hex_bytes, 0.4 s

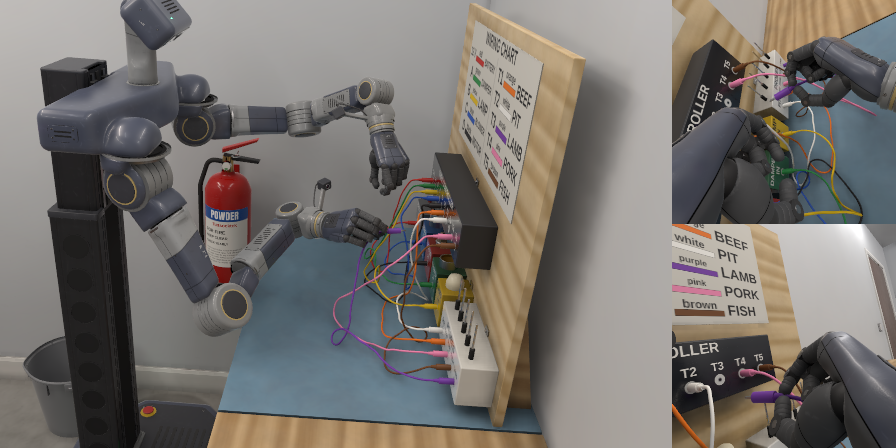R 148 564 1206, 95 27 -15, 7 -66 -75, 0, tips 17 36 106, 19 52 109, 6 45 63, -10 43 56, -22 42 51. L 138 527 1352, -1 100 3, -36 -3 93, 10, tips 18 -29 106, 18 -65 108, 6 -43 74, -10 -40 66, -21 -39 60. Base. Camera 786, 3 41 91, 100 -7 0

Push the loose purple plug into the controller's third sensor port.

91D90CA935F365E883FF6800800800800800800800800800800800800800800800669BB860C800800800E49800800800800800800800800800800800800800800800800800800
